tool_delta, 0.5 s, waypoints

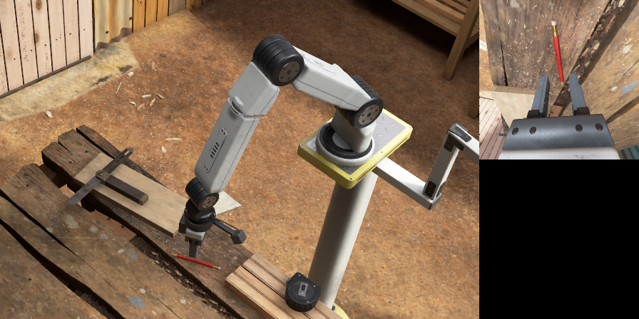R 61 1461 1114, 0 100 1, -27 1 -96, 27. Camera 1519, 8 72 69, 99 -11 0

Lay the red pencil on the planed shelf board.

R501500531500500500500
